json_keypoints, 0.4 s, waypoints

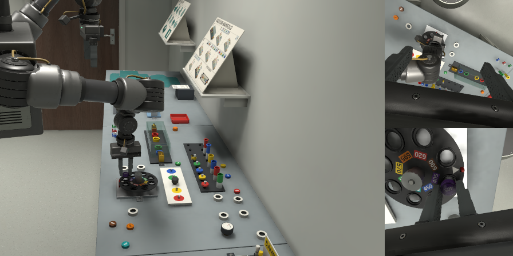R 425 12 65, 0 0 -100, -100 10 0, 24. L 312 53 503, 0 0 -100, 0 100 0, 110. Base. Camera 88 -1243 808, 40 83 -39, 91 -41 7
{"right": {"points": [424.5, 11.8, 184.8, 446.6, 9.8, 64.8, 403.3, 14.1, 64.7]}, "left": {"points": [312.5, 52.7, 622.9, 312.4, 117.6, 502.9, 312.5, -12.4, 503.0]}, "base": [0.0, 0.0, 0.000]}

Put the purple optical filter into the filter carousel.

{"right": {"points": [424.3, 11.8, 170.7, 445.4, 10.1, 50.8, 404.4, 14.1, 50.6]}, "left": {"points": [312.5, 52.3, 623.0, 312.5, 117.3, 502.9, 312.5, -12.7, 503.0]}, "base": [-0.1, 0.0, 0.000]}
